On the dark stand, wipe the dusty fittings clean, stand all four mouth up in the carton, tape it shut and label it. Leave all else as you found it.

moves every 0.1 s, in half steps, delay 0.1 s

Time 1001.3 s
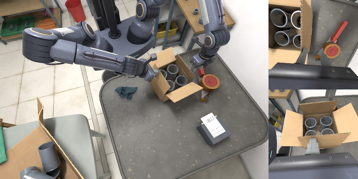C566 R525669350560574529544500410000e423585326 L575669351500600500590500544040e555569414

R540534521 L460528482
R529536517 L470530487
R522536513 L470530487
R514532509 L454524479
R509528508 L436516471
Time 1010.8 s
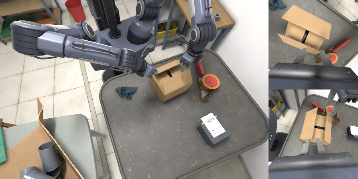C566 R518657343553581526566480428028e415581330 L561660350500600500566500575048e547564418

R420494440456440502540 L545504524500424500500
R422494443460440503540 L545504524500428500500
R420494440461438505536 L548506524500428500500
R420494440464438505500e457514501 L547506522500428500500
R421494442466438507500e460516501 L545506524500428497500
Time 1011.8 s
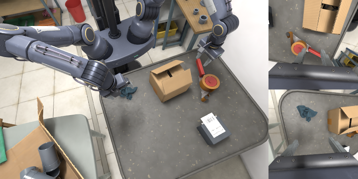C566 R477653312523597511586474543100e391585333 L585663362500600500444500583048e548564418

R420492440477432513500 L547538525500426500500
R422492443481432515500 L547552525499428499500
R420490440484430515500 L547564525499426499500
R420492440486430518500e483518493 L547570525500428500500
R424492445488436516500e483518493 L547570522500430500500
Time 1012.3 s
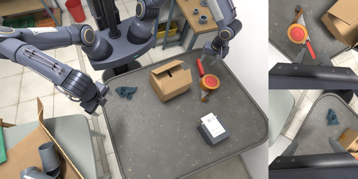C566 R456651296507600504546493588100e385588334 L597676367500600500405500531048e552568412

R452494465492458512500 L539574519499440499500e536540462
R481498488 L529576517500454497500
L515552511500474500500
L505520503
hold
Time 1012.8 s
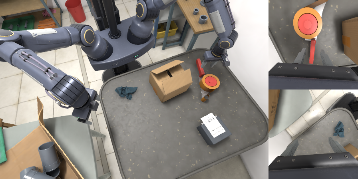C566 R448651290500600500523500597100e383591334 L605692371499600500400499491048e560577402

hold
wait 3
R501498501
hold
hold
R500500503
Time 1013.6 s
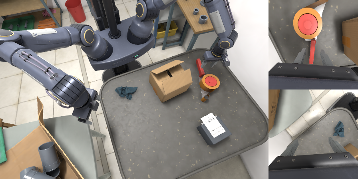C566 R448650290500600500524500597100e383591333 L605692371500600500400500491048e560577402

hold
R508512517500500500470 L499516501
R522534545500502500500 L497546500
R533552567499504499500 L497570500
R538560576 L499576501
R538560579501504499500e509508486 L499570501
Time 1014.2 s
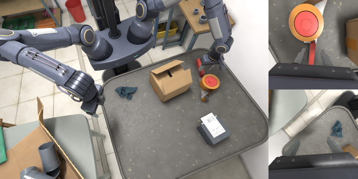C566 R453658299500600499525501597081e383590334 L604702371499600500400499491048e563582399

R538560576e517514480 L499564501
R536558573500504500500e522514477 L500552500
R537560577500504500500 L500540503
R538558576 L500520500499500499460
R537560574501502499500 L499510501499500499460
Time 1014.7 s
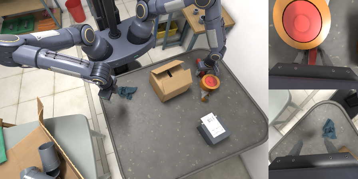C566 R463674318499600500528501596070e388592329 L604716371499600500400499491048e568591394

R537560574501504499500e550524463 L499502501500500500460
R536560576e559528461
R533562567499504499500e562532461
R527570554e562540461 L499500501500500500466
R518562538 L499500501
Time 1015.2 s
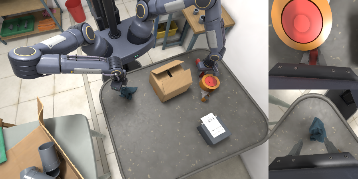C566 R473691336500600500531501595070e402598320 L604717371500600500400500491022e569592393

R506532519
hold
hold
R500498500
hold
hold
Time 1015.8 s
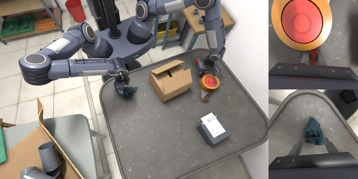C566 R474697340500600500531500595070e409603316 L604717371500600500400500491022e569592393

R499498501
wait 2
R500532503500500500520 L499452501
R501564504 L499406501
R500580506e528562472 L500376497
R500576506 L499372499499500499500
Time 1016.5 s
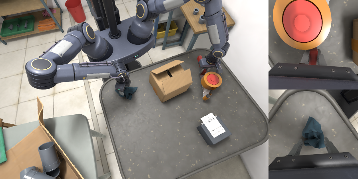C566 R475705340500600500531500595070e411607314 L604705371499600500400499491023e565587395

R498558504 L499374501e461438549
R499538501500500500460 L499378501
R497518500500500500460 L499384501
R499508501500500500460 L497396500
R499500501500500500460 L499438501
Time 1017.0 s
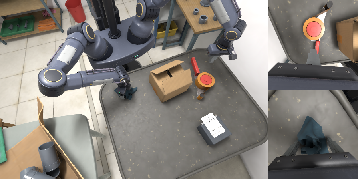C566 R474717340500600500531500595084e415617310 L604675370500600500400500491000e554571408

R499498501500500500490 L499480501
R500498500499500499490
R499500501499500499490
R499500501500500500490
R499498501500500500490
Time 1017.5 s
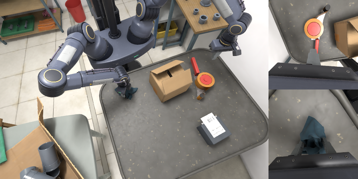C566 R474717340500600500531500595066e415617310 L604670370500600500400500491000e552568411

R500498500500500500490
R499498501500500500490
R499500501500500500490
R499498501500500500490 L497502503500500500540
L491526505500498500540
